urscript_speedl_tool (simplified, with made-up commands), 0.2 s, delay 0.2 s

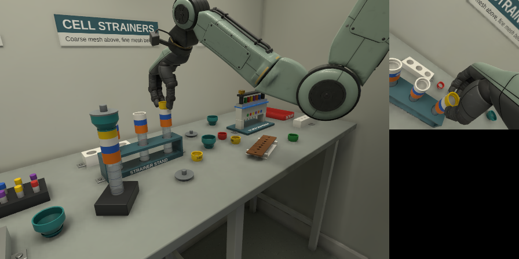R -97 135 652, 0 100 1, -62 -1 79, 33, tips 19 30 149, 31 81 150, 7 82 150, -13 51 67. Base. Camera 320, -1 33 94, 100 3 0

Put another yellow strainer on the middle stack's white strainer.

speedl(in_tool([-0.107, 0.007, -0.063, 0.04, 0.00, 0.29]), a=5)
rq_move(138)
set_thumb([0.000, -0.027, 0.000])
set_index([0.000, 0.032, 0.000])
set_middle([0.000, 0.029, 0.000])
set_ring([0.000, -0.012, 0.035])
set_base([0.000, 0.000, 0.00])
